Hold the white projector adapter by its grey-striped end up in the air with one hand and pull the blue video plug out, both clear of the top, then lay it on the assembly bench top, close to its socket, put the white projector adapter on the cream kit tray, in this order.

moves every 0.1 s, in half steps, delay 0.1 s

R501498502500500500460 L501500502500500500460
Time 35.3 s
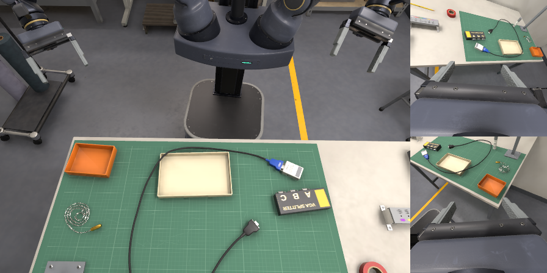C560 R398632380544563436417500444110e426550451 L600622379463560429407473526110e587532464

R512498498501498502460 L500502496500504500460
R529500491502496503460 L496508489499510498460
R556500481505492504500 L494514476499518494500
R579502472507488505460 L490520465500524491460
R596502467508486507464 L487524457500530491500
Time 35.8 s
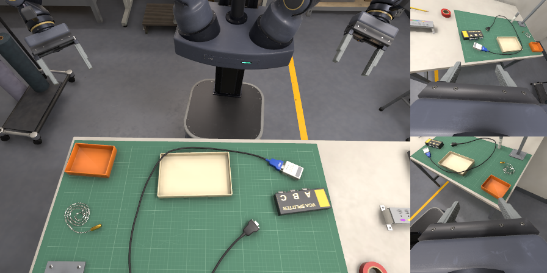C560 R405632377545565439420500441084e428548451 L599624375458561433409476534074e591532461

R605502467508486507500 L485526453499534489500
R605500467507486508500 L485524451499534489500
R606502469507486508500 L483524452499534489500
R606502469508488507500 L484524454499534489500
R604502470508488507500 L485522453497534490500
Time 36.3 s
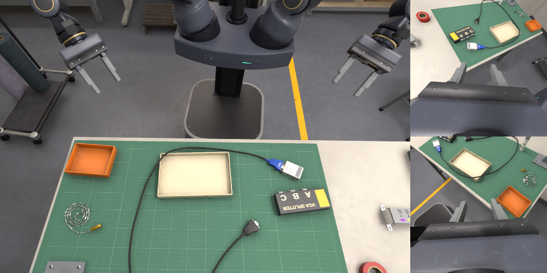C560 R433634367548572450428499431055e436543450 L594631362446566447422484561056e607536446

R603502471507488508500 L484522454497534490500
R606504469506488506500 L484524454499536489500
R603504471506490506500 L485522456499534489500
R606504469506490506500 L485522453498534488500
R603504471506490506500 L485524456498534488500
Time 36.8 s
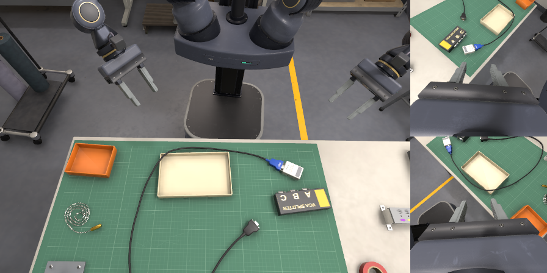C560 R461635359547578460435500424055e441542445 L590638349438571466445492583056e617543429

R601504472505490504500 L485524456499534489500
R603504471505492504500 L486524458497534490500
R604506470503492505500 L486524458496534489500
R604506470503492505500 L485526456498534488500
R604506470503492505500 L483526457499534489500
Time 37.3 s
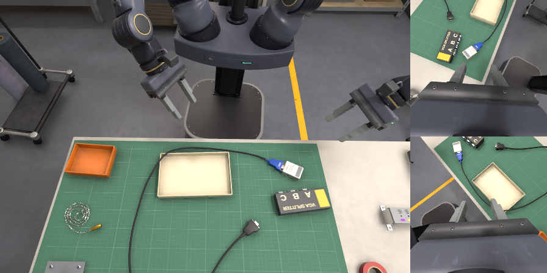C560 R488637350546582467442500419055e449542433 L586644337438577484473498596056e620553412

R603508471503492505500 L484528459499534489500
R603510471503494505500 L485528460496534489500
R604512470502494503500 L485530460496534489500
R604512470502494503500 L483530461498534488500
R603514471502494503500 L482534464498534488500
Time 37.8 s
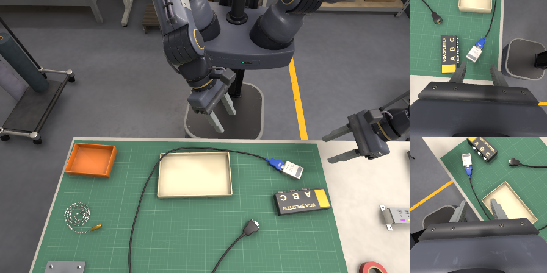C560 R516640341545585473447501415055e465545420 L582652326443582502504501600056e616564395

R600516470502496503500e568532453 L482534467497534490500
R598522471501496502500 L483536473497534490500
R600526470499496503500 L480540477498534488500
R586530473 L482540485496530489500
R570534477498498501500 L484536493497526490500
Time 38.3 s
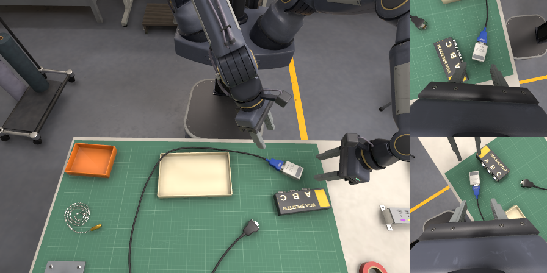C560 R543646332543587476451500413055e485554408 L578663318455588516535501594056e608578381

R550532484500498500500 L488528500499522494500
R533524489 L489520501498514497500
R515512494 L495510503498508497500
R506506499
hold
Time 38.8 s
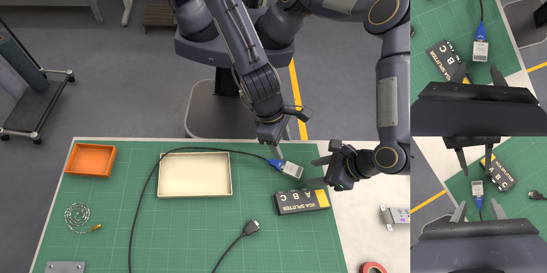C560 R553653329543587477452500412055e495562402 L575669317462590521549500587056e603584377

hold
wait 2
R497496502
R496496505 L497496504
R496496505
L497496504
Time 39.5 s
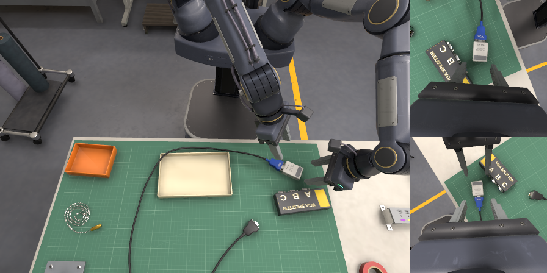C560 R553652329543587477452500412055e495562402 L575669317462590521549500587056e603584377

hold
hold
L492512507
L486528512501498502500
L481540515
L483540514e506520494
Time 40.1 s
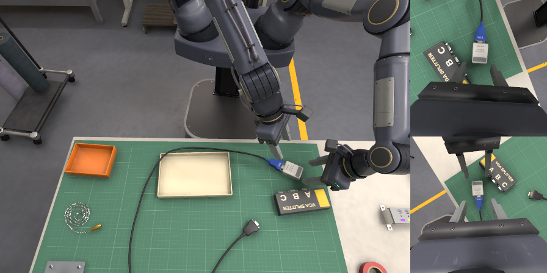C560 R553652329543587477452500412055e495562402 L574672318461590521548500588056e603584376

L484534513
L490524510500500500500
L492510507
hold
hold
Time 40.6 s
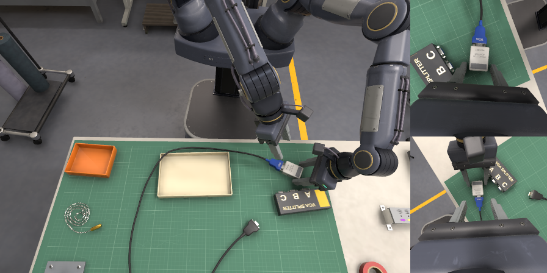C560 R553652329543587477452500412055e495562402 L571680321461589522548500588056e603587376

L500498500500500500460
L500498500500500500460
L499498503500500500460
hold
hold
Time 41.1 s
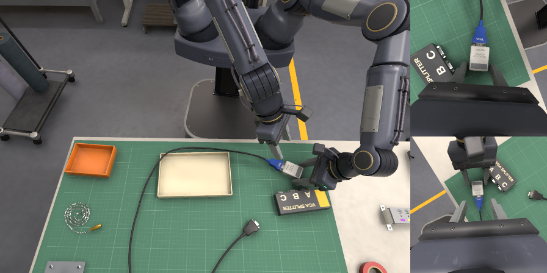C560 R553652329543587477452500412055e495562402 L571680321461589522548500588050e603588375

L498498501500500500460
L498498501500500500490
L498498501500500500490
L499498503500500500490
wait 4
L498484501
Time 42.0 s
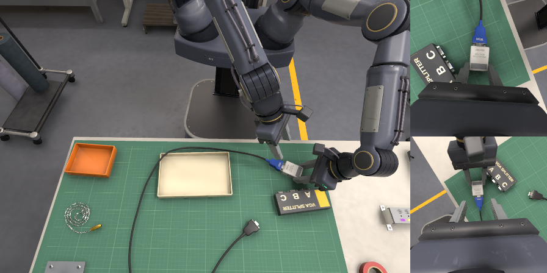C560 R553652329543587477452500412055e495562402 L571680321461589522548500588041e603588375

L498468501
L497448502
L497438504501500502500
L499436503
L498444501499500503500
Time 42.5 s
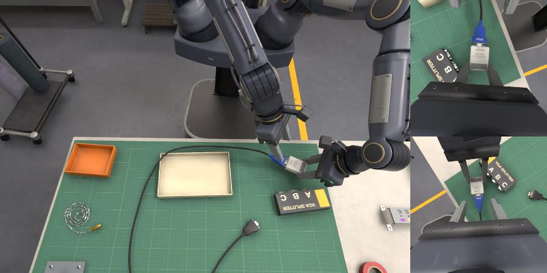C560 R553652329543587477452500412055e495562402 L571669321460589522548500588041e603582378

L497458502
L499472503501500502500
L499486503
hold
hold
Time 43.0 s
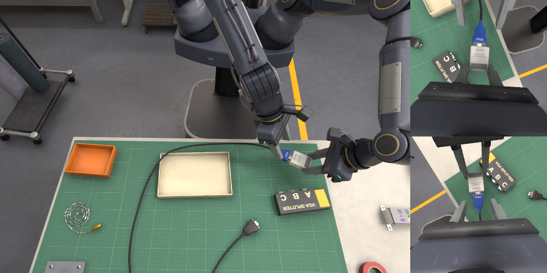C560 R553652329543587477452500412055e495562402 L571661320459589522548500588041e603578380

R504510500
R510520497
R515528494499498498500
R515530494
R513528495498498497500
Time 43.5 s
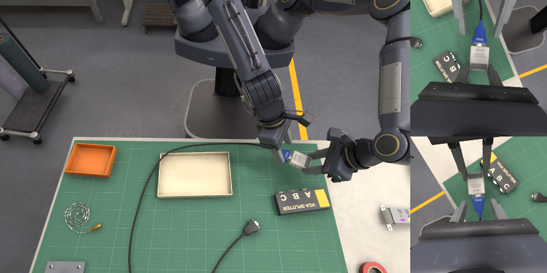C560 R555657328543587477452500412055e496565401 L571661321459589522548500588041e603578380

R511520496
R504510500
R501502502
hold
R498498501498500501460
R498498501498500501460
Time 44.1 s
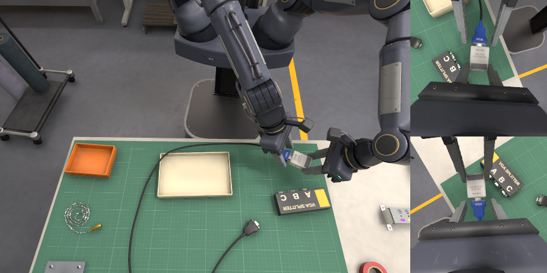C560 R557661327545586477453500412055e497569398 L571661321459589522548500588041e603578380

R499498503500500500460
hold
R499498503499500498460
hold
R498498501500500500500 L497496504
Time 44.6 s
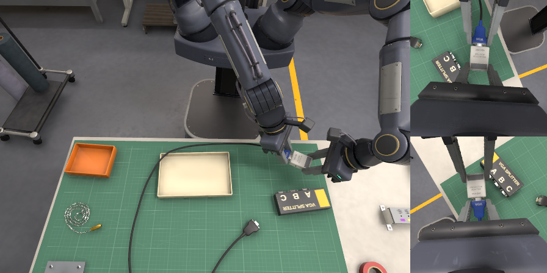C560 R558661327545586476453500412033e497569398 L571661320459589522548500588041e603578380

hold
hold
hold
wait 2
R490498506
R481498511
